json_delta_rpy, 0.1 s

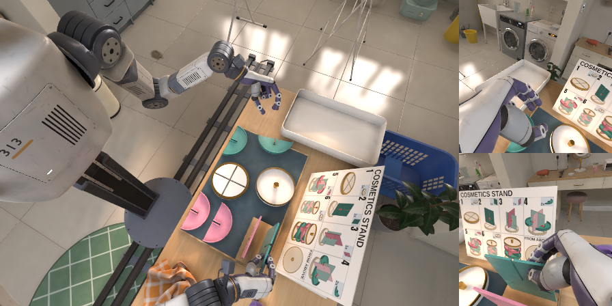R 635 2 199, 1 71 -71, 100 -1 0, 0, tips 15 39 124, 24 54 125, 5 53 125, -10 41 58, -22 41 52. L 464 421 312, 54 -46 -70, -65 -76 0, 30, tips 15 -24 124, 24 -69 125, 6 -69 125, -10 -40 66, -21 -39 60. Camera 550 -33 922, -20 37 -91, 90 44 -1

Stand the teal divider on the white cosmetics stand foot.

{"right": {"position": {"x": -0.7, "y": 8.0, "z": 4.9}, "little": {"little_x": -0.3, "little_y": 0.9, "little_z": -1.8}}, "left": {"grip": 0.32}}
